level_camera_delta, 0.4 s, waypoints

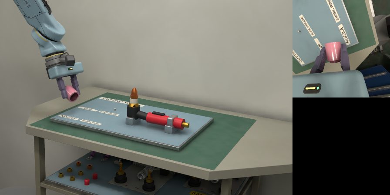R -228 363 1251, 31 91 -26, -66 1 -75, 36. Camera 443, 1 28 96, 100 -4 0

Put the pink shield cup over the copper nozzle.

R574465478537518535464
